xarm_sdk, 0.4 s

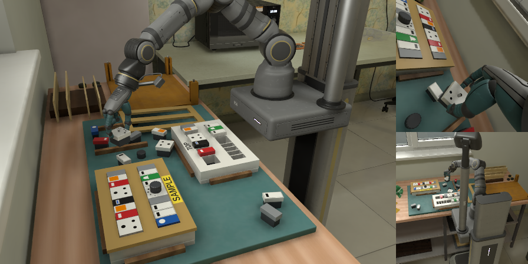R 608 139 915, 0 -1 -100, 85 52 0, 25, tips 13 13 104, 12 63 105, 5 38 53. Base. Camera 681 949 1321, -30 -83 -46, -94 34 0
arm.set_servo_cartesian([607.9, 138.8, 914.6, -179.8, 0.6, 121.3])
arm.set_gripper_position(259)
arm.move_thumb(12.8, 13.3, 104.5)
arm.move_index(12.0, 63.5, 105.2)
arm.move_middle(5.5, 37.5, 52.7)
base.move(0.0, 0.0, 0.0)

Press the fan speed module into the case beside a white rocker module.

arm.set_servo_cartesian([567.3, 144.7, 915.4, -179.9, 0.3, 142.8])
arm.set_gripper_position(97)
arm.move_thumb(13.7, 29.1, 101.7)
arm.move_index(13.9, 47.8, 102.2)
arm.move_middle(5.5, 37.1, 53.0)
base.move(0.0, -0.1, 0.0)
